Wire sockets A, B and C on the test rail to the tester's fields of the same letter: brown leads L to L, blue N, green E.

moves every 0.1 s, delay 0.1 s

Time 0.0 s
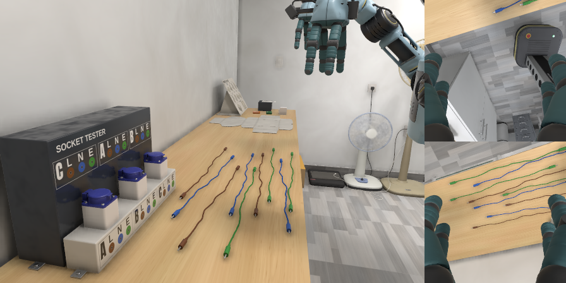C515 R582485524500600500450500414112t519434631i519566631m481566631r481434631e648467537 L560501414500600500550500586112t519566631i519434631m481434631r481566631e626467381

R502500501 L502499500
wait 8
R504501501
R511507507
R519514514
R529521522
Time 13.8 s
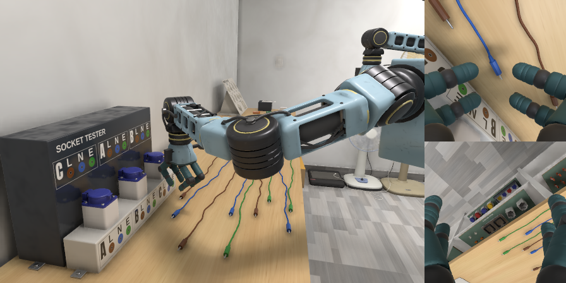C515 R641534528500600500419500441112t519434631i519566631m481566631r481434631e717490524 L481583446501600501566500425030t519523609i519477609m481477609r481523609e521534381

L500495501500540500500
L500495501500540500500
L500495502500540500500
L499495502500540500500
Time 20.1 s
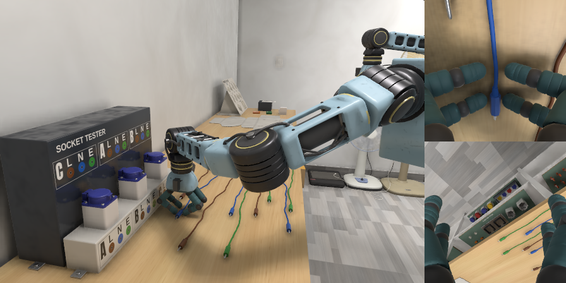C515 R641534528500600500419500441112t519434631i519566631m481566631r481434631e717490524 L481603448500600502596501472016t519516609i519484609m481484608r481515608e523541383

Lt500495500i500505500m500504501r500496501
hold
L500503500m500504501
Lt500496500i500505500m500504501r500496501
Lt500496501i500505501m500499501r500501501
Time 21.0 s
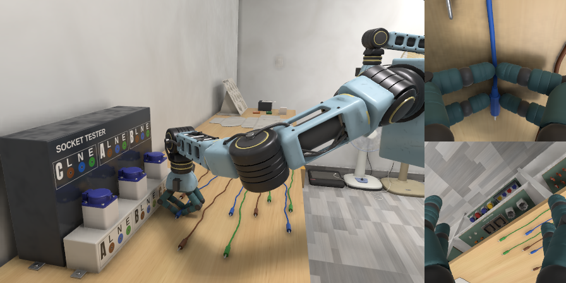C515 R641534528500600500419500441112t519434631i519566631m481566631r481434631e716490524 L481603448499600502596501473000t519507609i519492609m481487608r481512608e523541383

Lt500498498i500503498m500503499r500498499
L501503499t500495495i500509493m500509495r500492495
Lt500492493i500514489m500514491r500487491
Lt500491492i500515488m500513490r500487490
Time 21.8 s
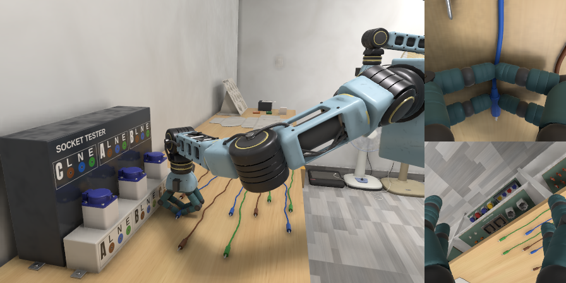C515 R641534528500600500419500441112t519434631i519566631m481566631r481434631e717490524 L481603448500600502596501473000t519506608i519494608m481489607r481510607e523541383

hold
L501490499
L501480498
L503474490500504500500
L505475482500511500500
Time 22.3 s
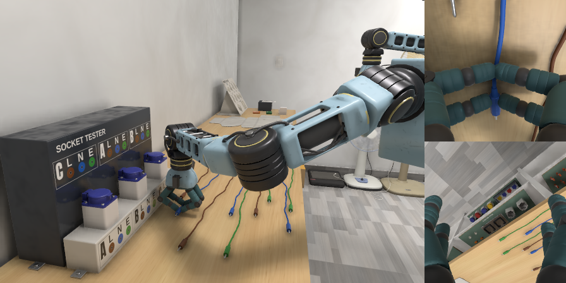C515 R641534528500600500419500441112t519434631i519566631m481566631r481434631e717490524 L481599447500600502596501472000t519506608i519494608m481489607r481510608e523540382

L505484479499523500500
L504492481499535500500
L503498486499542499500
L503500488499545499500
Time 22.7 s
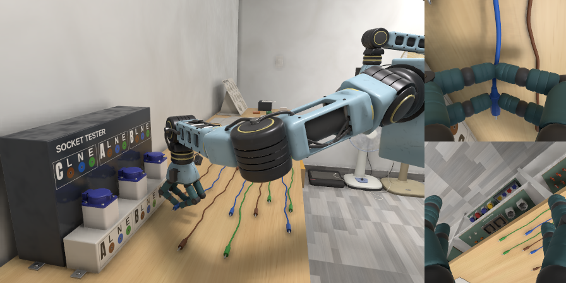C515 R641534528500600500419500441112t519434631i519566631m481566631r481434631e717490524 L482594441500600501583501445000t519506608i519494608m481489607r481510608e523533376

L502500489499546500500
L502500489500546500500
L502501488500546500500
L501501488500546500500
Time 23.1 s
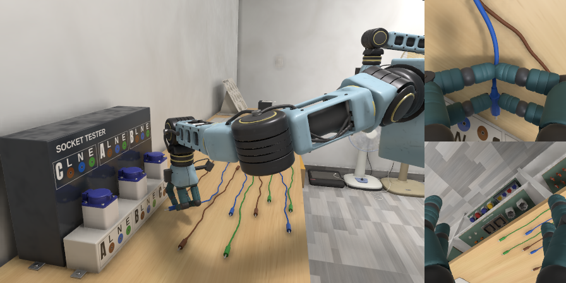C515 R641534528500600500419500441112t519434631i519566631m481566631r481434631e717490524 L483595437501600501541500409000t519506608i519494608m481489607r481510608e523530373

L499503489499546501500
L496505490499544501500
L492508493500535501500
L489509496500524500500
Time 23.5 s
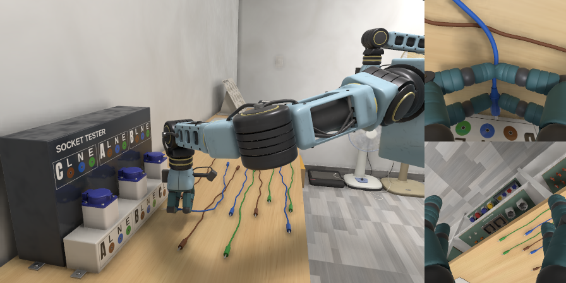C515 R641534528500600500419500441112t519434631i519566631m481566631r481434631e717490524 L482596433500600500488500401000t519505608i519494608m481489607r481510608e524527371

L491506498
hold
L499500500500501501500
hold
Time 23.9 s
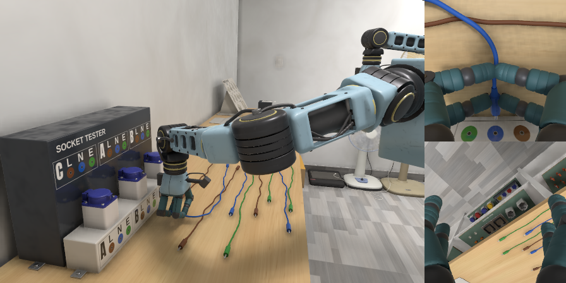C515 R641534528500600500419500441112t519434631i519566631m481566631r481434631e717490524 L479598433500600500473500404000t519505608i519494608m481489607r481510608e523529372

hold
hold
L497498500
L494497501500501499500
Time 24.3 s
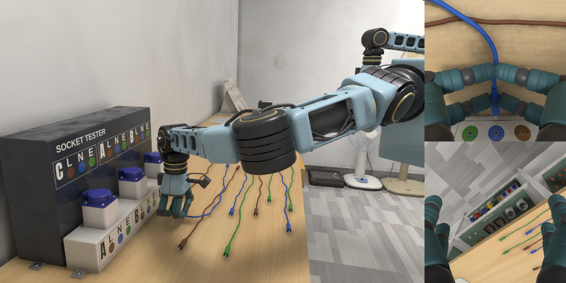C515 R641534528500600500419500441112t519434631i519566631m481566631r481434631e717490524 L479598433500600500473500404000t519505608i519494609m481489607r481510608e524529372

L491497502
L491497502500501499500
L491498502
L492497502
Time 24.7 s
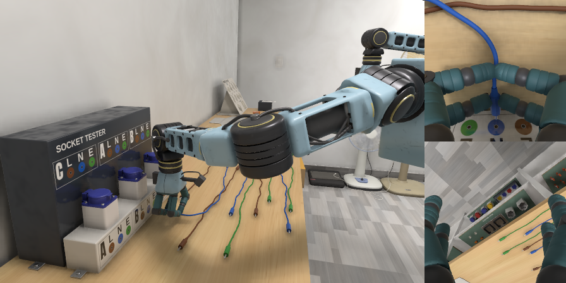C515 R641534528500600500419500441112t519434631i519566631m481566631r481434631e717490524 L476598434501600500472500404000t519505608i519494609m481489607r481510608e523531374

L493498501
L494498501
L495499501
L495499501
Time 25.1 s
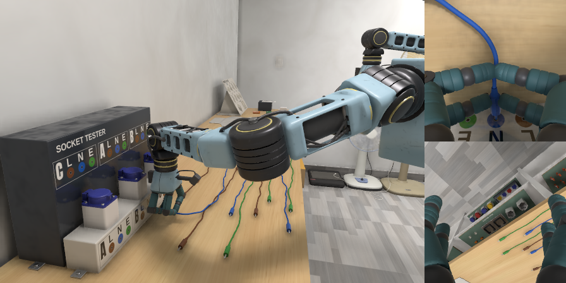C515 R641534528500600500419500441112t519434631i519566631m481566631r481434631e717490524 L473597434501600500472500404000t519505608i519494609m481489607r481510608e523533377

L496499501
L497500501
hold
L498500500
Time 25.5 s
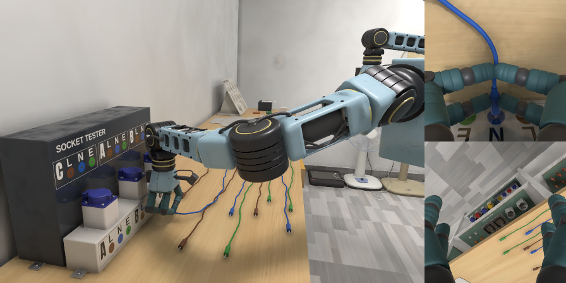C515 R641534528500600500419500441112t519434631i519566631m481566631r481434631e717490524 L472597435501600500472500404000t519505608i519494609m481489607r481510608e522534378

L498499500
hold
hold
hold
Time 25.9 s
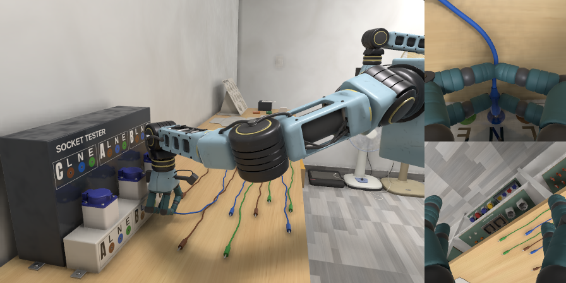C515 R641534528500600500419500441112t519434631i519566631m481566631r481434631e717490524 L471597435501600500472500404000t519505608i519494609m481489607r481510608e522535379

Lt500488490i500518483m500517486r500483485
Lt500486487i500521478m500520481r500480480
L498500500t500486486i500521477
L496501500r500480480
L495501501t500486487i500520478m500518482r500481482
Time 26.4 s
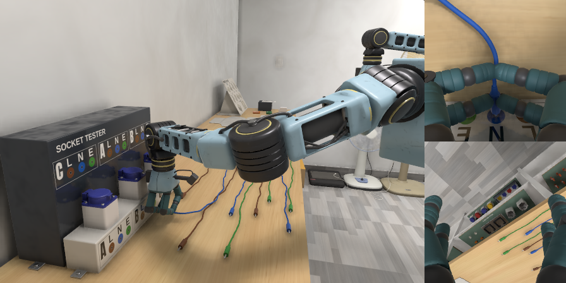C515 R641534528500600500419500441112t519434631i519566631m481566631r481434631e716490524 L471597435501600500472500404000t519505608i519494608m481491607r481509607e522535379

L494501501i500521478m500519482
L494501501t500486486i500521477m500519481r500481481
L493501502
L492501502
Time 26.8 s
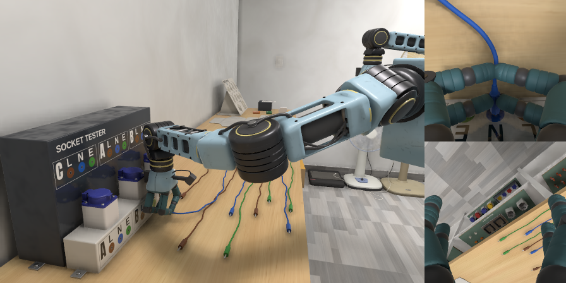C515 R642534528500600500419500441112t519434631i519566631m481566631r481434631e716490524 L470597435501600500472500404000t519505608i519494608m481491607r481509607e522535380

L491501502
L491501502
L494502501
hold
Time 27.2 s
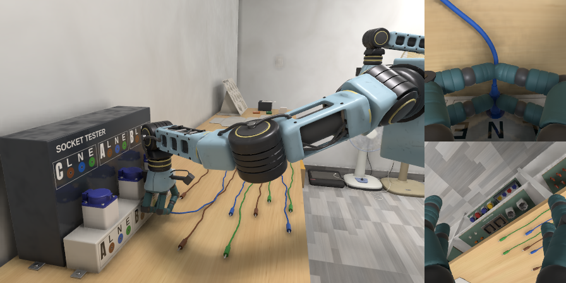C515 R642534528500600500419500441112t519434631i519566631m481566631r481434631e716490524 L469597435501600500472500404000t519505608i519494608m481491607r481509607e522536382

hold
L497501500
L501501500
L503501499
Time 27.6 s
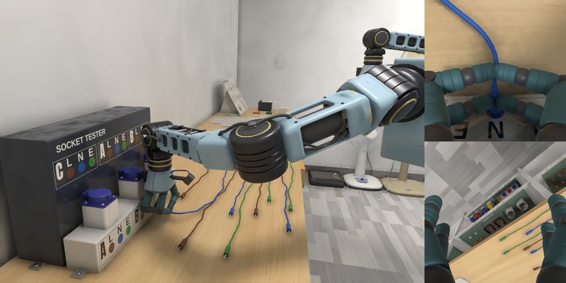C515 R642534528500600500419500441112t519434631i519566631m481566631r481434631e716490524 L469597435500600500472500404000t519505608i519494608m481491607r481509607e522536382

L504500499
L502501499
L499501500
hold
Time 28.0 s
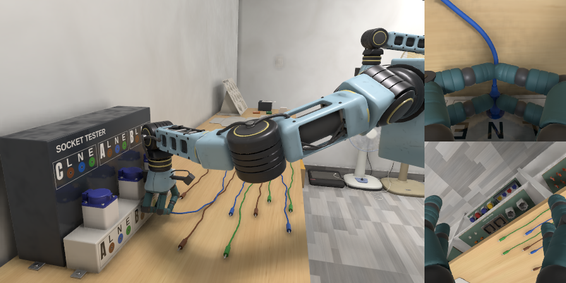C515 R641534529500600500419500441112t519434631i519566631m481566631r481434631e716490524 L469597435501600500472500404000t519505608i519494608m481491607r481509607e522535380

L499502501
hold
hold
L500502500t500486487i500521478m500519482r500481482
L502500499t500493491i500514485m500513488r500487488
